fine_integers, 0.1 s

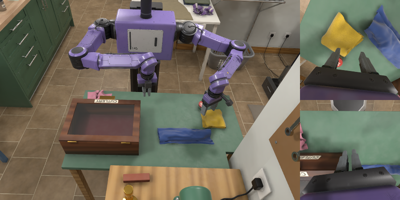R 403 17 122, 0 0 -100, -18 98 0, 15. L 473 349 79, 1 0 -100, 52 -85 0, 59. Base. Camera 1200 9 931, -68 2 -73, -1 100 4
40309,1659,12247,-2872,31271,33,1483,47343,34882,7882,30240,8507,99,5918,0,0,0

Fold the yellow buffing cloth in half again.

40313,1661,12244,-2871,31270,33,1483,47339,36559,8563,29290,11368,96,5918,0,-2,-2
